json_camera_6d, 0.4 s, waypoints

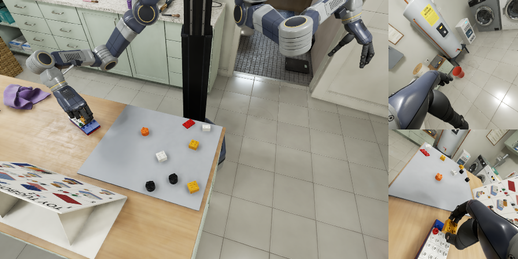R -438 -50 856, -2 65 76, 78 49 -39, 26, tips 15 25 124, 23 66 126, 6 66 125, -10 42 56, -22 42 51. L 593 -275 830, -2 65 76, -76 -50 41, 96, tips 15 12 123, 21 -106 124, 4 -106 125, -13 -107 122, -28 -104 102. Base. Camera 702, 2 -65 -76
{"right": {"position": [-0.438, -0.050, 0.856], "rotation": [0.624, -0.583, 0.520, 0.781, 0.485, -0.393], "gripper": 0.026, "thumb": [0.015, 0.025, 0.124], "index": [0.023, 0.066, 0.126], "middle": [0.006, 0.066, 0.125], "ring": [-0.010, 0.042, 0.056], "little": [-0.022, 0.042, 0.051]}, "left": {"position": [0.593, -0.275, 0.830], "rotation": [-0.648, 0.570, -0.506, -0.762, -0.500, 0.412], "gripper": 0.096, "thumb": [0.015, 0.012, 0.123], "index": [0.021, -0.106, 0.124], "middle": [0.004, -0.106, 0.125], "ring": [-0.013, -0.107, 0.122], "little": [-0.028, -0.104, 0.102]}, "base": [0.000, 0.000, 0.000]}

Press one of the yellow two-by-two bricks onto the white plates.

{"right": {"position": [-0.458, -0.059, 0.869], "rotation": [0.625, -0.584, 0.518, 0.780, 0.489, -0.389], "gripper": 0.011, "thumb": [0.017, 0.049, 0.117], "index": [0.022, 0.053, 0.122], "middle": [0.005, 0.056, 0.121], "ring": [-0.011, 0.042, 0.056], "little": [-0.022, 0.042, 0.051]}, "left": {"position": [0.593, -0.275, 0.830], "rotation": [-0.652, 0.570, -0.499, -0.758, -0.508, 0.410], "gripper": 0.096, "thumb": [0.015, 0.012, 0.123], "index": [0.021, -0.106, 0.124], "middle": [0.004, -0.106, 0.125], "ring": [-0.013, -0.107, 0.122], "little": [-0.028, -0.104, 0.102]}, "base": [0.000, 0.000, 0.001]}
